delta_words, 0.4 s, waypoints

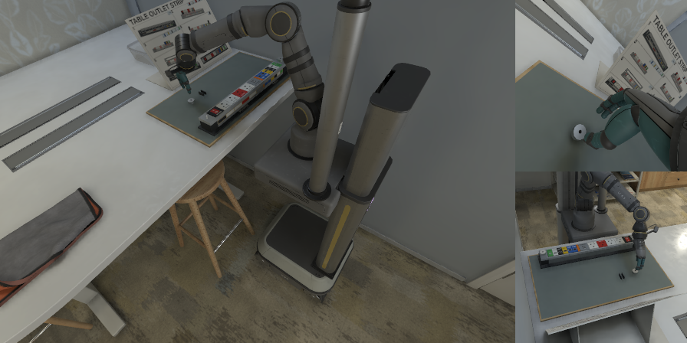R -312 529 879, 1 100 -1, -54 1 84, 39, tips 13 14 104, 17 65 105, 3 65 105. Base. Camera 1607, -5 77 64, 100 6 0

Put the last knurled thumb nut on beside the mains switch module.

R right 2 down 53 near 2 tipaway 0 open 1t500500500i500500499m500500500 B500500500
